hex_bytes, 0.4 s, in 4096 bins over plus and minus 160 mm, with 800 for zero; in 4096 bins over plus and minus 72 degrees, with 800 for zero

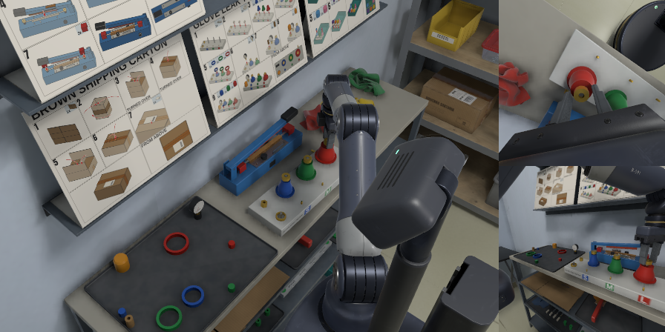R 268 1149 1264, 0 100 0, 13 0 -99, 39. Base. Camera 2114, 0 71 70, 100 0 0

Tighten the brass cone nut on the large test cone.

7FF8008007FD8052B0A4F800800800
